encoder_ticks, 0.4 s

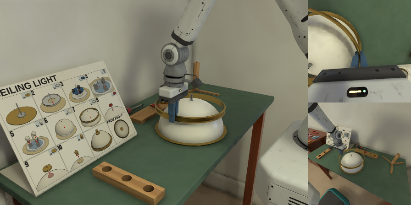R joints -5 32 120 1 28 -1, 513 41 94, 1 1 -100, -8 100 1, 4. Torso joints 516. Base. Camera -10 744 497, 61 -70 -37, -76 -65 -1
1992,2411,3411,2057,2363,2042,4,516,0,0,2048

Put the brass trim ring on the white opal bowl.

2028,2419,3419,2184,2354,1893,0,516,0,0,2048
